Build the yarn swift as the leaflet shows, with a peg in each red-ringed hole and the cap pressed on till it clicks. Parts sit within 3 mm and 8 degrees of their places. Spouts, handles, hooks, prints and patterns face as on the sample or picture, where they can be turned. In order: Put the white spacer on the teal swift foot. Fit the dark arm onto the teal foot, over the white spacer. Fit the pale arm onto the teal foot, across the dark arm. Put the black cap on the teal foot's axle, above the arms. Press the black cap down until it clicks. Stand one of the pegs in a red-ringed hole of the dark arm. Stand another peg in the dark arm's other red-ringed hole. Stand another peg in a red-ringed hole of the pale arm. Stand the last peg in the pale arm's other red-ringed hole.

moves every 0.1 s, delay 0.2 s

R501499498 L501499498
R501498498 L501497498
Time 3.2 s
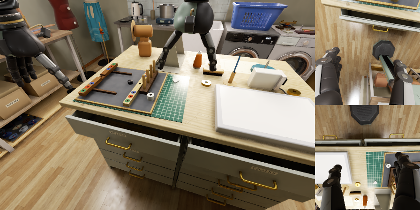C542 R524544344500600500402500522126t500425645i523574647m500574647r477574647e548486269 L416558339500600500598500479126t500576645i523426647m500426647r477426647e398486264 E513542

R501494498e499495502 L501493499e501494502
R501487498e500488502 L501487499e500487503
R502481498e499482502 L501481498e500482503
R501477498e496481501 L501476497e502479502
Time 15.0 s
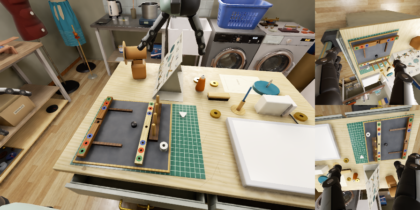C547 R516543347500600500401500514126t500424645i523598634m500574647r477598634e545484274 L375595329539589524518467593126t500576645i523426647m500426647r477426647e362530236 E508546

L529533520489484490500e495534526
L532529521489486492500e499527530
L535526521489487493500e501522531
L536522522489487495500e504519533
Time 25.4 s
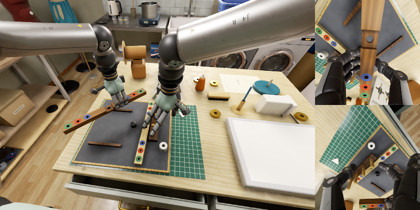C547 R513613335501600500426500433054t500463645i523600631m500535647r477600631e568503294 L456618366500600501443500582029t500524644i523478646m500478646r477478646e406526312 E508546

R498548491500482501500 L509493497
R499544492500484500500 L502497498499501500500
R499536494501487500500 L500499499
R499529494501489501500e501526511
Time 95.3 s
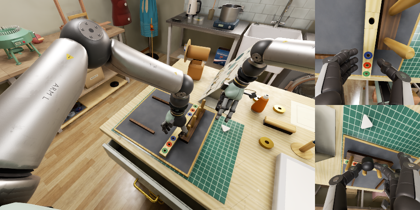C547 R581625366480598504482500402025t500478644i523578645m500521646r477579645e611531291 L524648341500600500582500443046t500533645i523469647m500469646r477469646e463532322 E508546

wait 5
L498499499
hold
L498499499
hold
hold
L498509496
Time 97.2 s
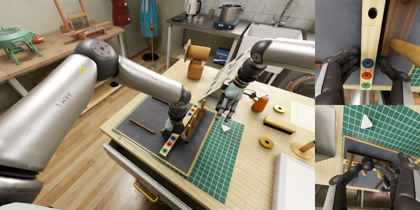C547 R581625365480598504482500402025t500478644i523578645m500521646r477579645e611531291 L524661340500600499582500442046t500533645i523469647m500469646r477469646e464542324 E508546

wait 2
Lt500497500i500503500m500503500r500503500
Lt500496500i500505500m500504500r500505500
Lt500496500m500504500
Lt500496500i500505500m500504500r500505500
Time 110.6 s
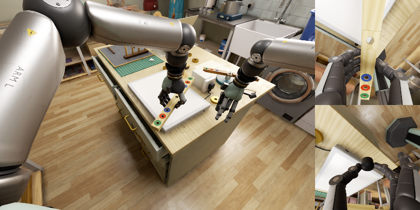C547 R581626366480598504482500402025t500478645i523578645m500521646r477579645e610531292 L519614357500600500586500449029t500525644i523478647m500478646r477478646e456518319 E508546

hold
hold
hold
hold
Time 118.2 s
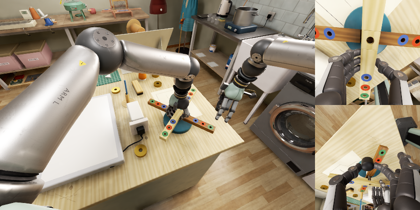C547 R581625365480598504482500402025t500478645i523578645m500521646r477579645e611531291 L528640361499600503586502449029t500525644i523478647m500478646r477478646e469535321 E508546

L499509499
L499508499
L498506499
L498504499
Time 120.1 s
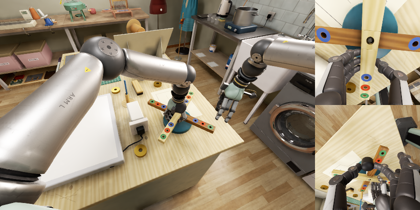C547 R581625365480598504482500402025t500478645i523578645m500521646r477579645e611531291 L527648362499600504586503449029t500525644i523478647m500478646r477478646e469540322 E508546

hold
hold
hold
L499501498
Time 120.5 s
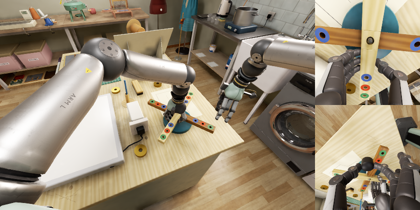C547 R581625365480598504482500402025t500478645i523578645m500521646r477579645e611531291 L527649362499600504586503449029t500525644i523478647m500478646r477478646e469541322 E508546

L499504499
L499504499
L499502498
hold
L498499498
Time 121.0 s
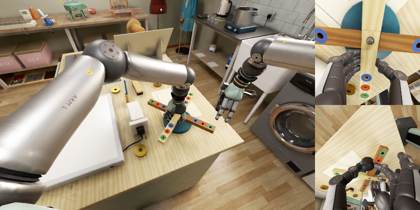C547 R581625365480598504482500402025t500478645i523578645m500521646r477579645e611531291 L527650362499600504586503449029t500525644i523478647m500478646r477478646e470542322 E508546

hold
hold
Lt500475491i500514495r500512497
Lt500485497i500503500m500509498r500502501
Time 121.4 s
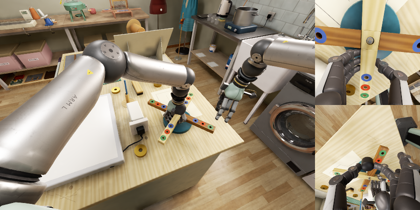C547 R581625365480598504482500402025t500478645i523578645m500521646r477579645e611531291 L527651362499600504586503449029t500525644i523478647m500478646r477478646e469542322 E508546

Lt500504505i500474505m500487504r500476506
Lt500532506i500446499m500462504r500445498
L498500499t500546501i500432486m500458501r500433486
Lt500543497i500450483m500465497
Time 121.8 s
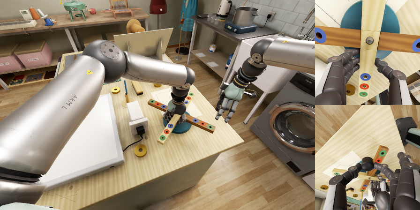C547 R581625365480598504482500402025t500478645i523578645m500521646r477579645e611531291 L527651362499600504586503449037t500526647i523466651m500472649r477466651e469542322 E508546

Li500473486m500478495r500474487
Lt500514496i500486491r500486491
Lt500508497i500492494r500491494
L499497498t500503498i500493494m500501499r500492494
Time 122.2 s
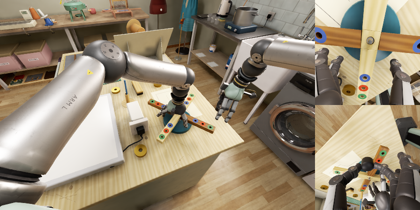C547 R581625365480598504482500402025t500478645i523578645m500521646r477579645e611531291 L527651362499600504586503449123t500570647i523406636m500429648r477407636e469542322 E508546

L498488496499498500500t500497499m500505500
L497479494498495499500t500493499i500497498m500509500
L495479488497490497500t500491499m500510500
L493483482496486496500t500490500m500510500
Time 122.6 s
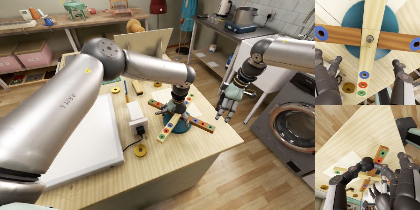C547 R581625365480598504482500402025t500478645i523578645m500521646r477579645e611531291 L527648361499600503587502450123t500572646i523398629m500431647r477398630e469541322 E508546

L492487479496484496500t500491500m500510500
L493488478495483496500t500493500m500511500
L493489478494483497500t500494500m500511500
L493490477494484497500t500494500m500511500
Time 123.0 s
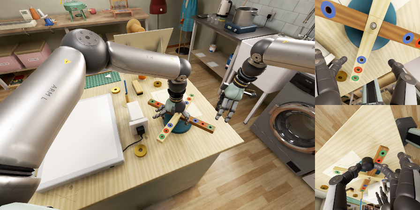C547 R581625365480598504482500402025t500478645i523578645m500521646r477579645e611531291 L525641354505600499595495470100t500561646i523397629m500443647r477398630e460537324 E508546

L493491476494484497500t500493499m500511500
R497499499 L492492476494483498500t500492499m500512500
R487500501 L492493476493483498500t500491500m500512500
R477501503 L493493476493484498500t500491500m500512500
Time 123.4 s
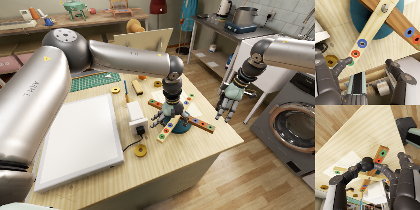C547 R581625365480598504482500402025t500478645i523578645m500521646r477579645e611531291 L522637346510599493599489493082t500555646i523397629m500455647r477398630e449537325 E508546

R468502505 L492492477493484498500t500491500m500512500
R462503506500499500500 L492492477493484498500t500491500m500505500
R456503507 L492493476492484499500t500491500m500505500
R453504507 L492493476492484499500t500490500m500504500
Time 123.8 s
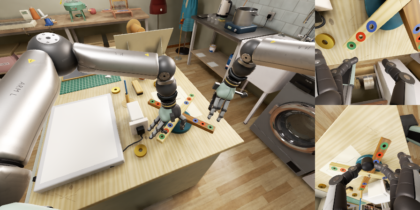C547 R571627368480598503482500402025t500478645i523578645m500521646r477579645e607532294 L519633335517598486597487523056t500544645i523397629m500471647r477398630e439540326 E508546

R451505507 L493492476492484499500t500489500
R451505508500499500500 L493492476492485500500t500489500
R453507508 L494492477491485500500t500493498i500501501m500512496r500501500
R457509507 L494492477491485500500t500499500i500501500m500500499r500499499
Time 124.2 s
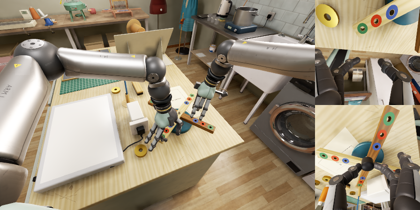C547 R550629371480598503483500402025t500478645i523578645m500521646r477579645e596534301 L517630324522595479588490547041t500534645i523397629m500475647r477398630e430543325 E508546

R464512505 L494493476491485500500t500498500
R472512504 L494493477492486501500t500498501i500499499m500494502
R481513502501499501500 L497495485495491501500t500497500i500498498r500497497
R489512500 L500498494498497500500
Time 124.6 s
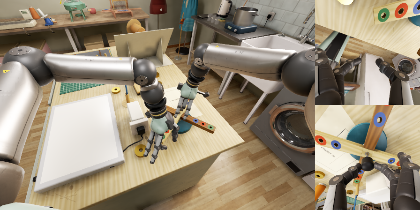C547 R533634375480598503483499401025t500478645i523578645m500521646r477579645e582539307 L515627315528592473574497567035t500529645i523401632m500477646r477400631e422547323 E508546

R497509499 Li500496496
Li500497497r500497497
R501500499 Li500497498
hold
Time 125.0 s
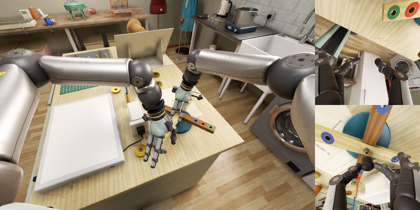C547 R529638376479598503484500401025t500478645i523578645m500521646r477579645e577543309 L514626312529591471571500571035t500527645i523401632m500475647r477400632e419548323 E508546

Li500496496
Li500498498
hold
hold
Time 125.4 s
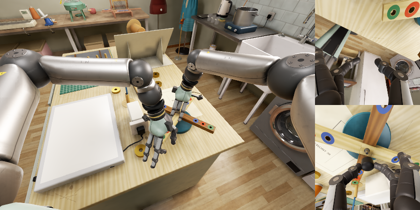C547 R529638376479598503484500401025t500478645i523578645m500521646r477579645e577543309 L514626312529591471571500571035t500527645i523399630m500475647r477400632e419548323 E508546

R501499498
R502499497 L502499498
hold
hold
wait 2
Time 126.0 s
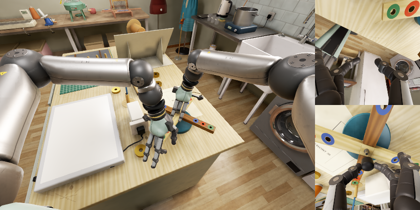C547 R529638376479598503484500401025t500478645i523578645m500521646r477579645e577543309 L514626312529591471571500571035t500527645i523398629m500475647r477400632e420548323 E508546

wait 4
R507500497499500499500
R513502497498500498500
R512504497
R507507497
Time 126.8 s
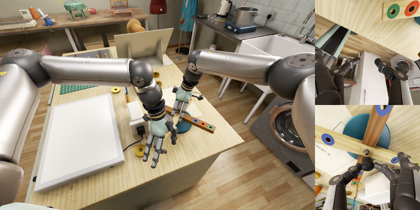C547 R530638375480598503484500401025t500478645i523578645m500521646r477579645e578543309 L514626312529591471571500571035t500527645i523398629m500475647r477400632e420548323 E508546

R503507498
R501505498
R501505498
hold
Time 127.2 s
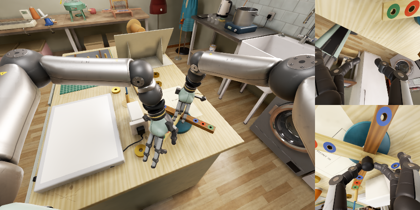C547 R533641375481598502484499401025t500478645i523578645m500521646r477579645e578544309 L514626312529591471571500571035t500527645i523398629m500475647r477400632e420548323 E508546

R502505498 L501500500
hold
hold
R502502497
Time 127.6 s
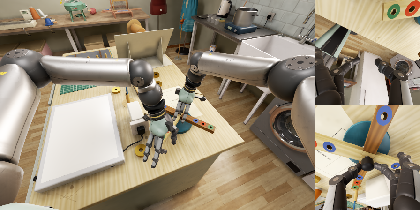C547 R533641376481598502484499401025t500478645i523578645m500521646r477579645e578544309 L515626313529591471571500571035t500527645i523398629m500475647r477400632e420548323 E508546

R502499497
R502497498
R501496498
hold
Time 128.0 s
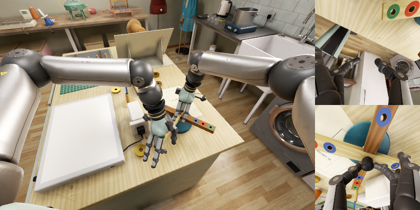C547 R534640375481598502484499401025t500478645i523578645m500521646r477579645e578544309 L514626313529591471571500571035t500527645i523398629m500475647r477400632e420548323 E508546

hold
hold
hold
hold
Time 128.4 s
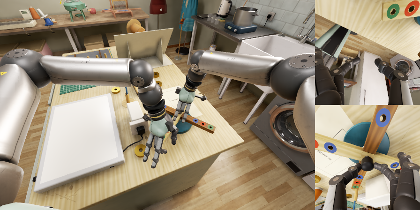C547 R534640375481598502484499401025t500478645i523578645m500521646r477579645e579543309 L514626312529591471571500571035t500527645i523398629m500475647r477400632e420548323 E508546

hold
R500500497501500499500
R500501497
R501502498e496501501
R501503498e496501501
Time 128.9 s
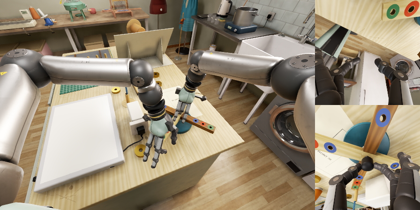C547 R533640375482598502484499401025t500478645i523578645m500521646r477579645e579543308 L514626312529591471571500571035t500527645i523398629m500475647r477400632e420548323 E508546

R500502498
hold
hold
hold
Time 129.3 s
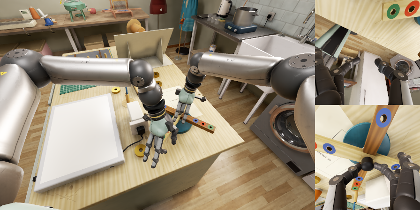C547 R534641375482598502484500401025t500478645i523578645m500521646r477579645e579543308 L514626312529591471571500571035t500527645i523398629m500475647r477400632e420548323 E508546

R500503498
R500506498
R501507498
R500506498
R500507498
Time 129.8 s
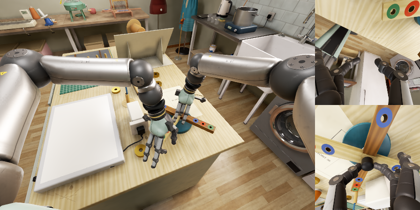C547 R534643375482598502484500401025t500478645i523578645m500520646r477579645e578544309 L514626312529591471571500571035t500527645i523398629m500475647r477400632e420548323 E508546

R500509498
R500512498
R500513498
R501513498t500532484m500456474
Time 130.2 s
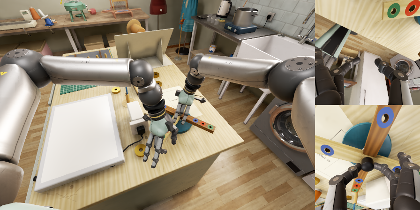C547 R534643376482598503484500401025t500478645i523578645m500520645r477579645e578545310 L514626313529591472571499571035t500527645i523398629m500475647r477400632e420548324 E508546

hold
hold
R501507497
R500502497
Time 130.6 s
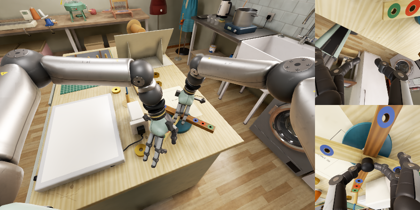C546 R534644376481598503484500401025t500478644i523578645m500521645r477579645e578546310 L515626313529591471571499571035t500527645i523398629m500475647r477400632e420548324 E508546

R500498497
R500495497500500500500
R500495497
hold
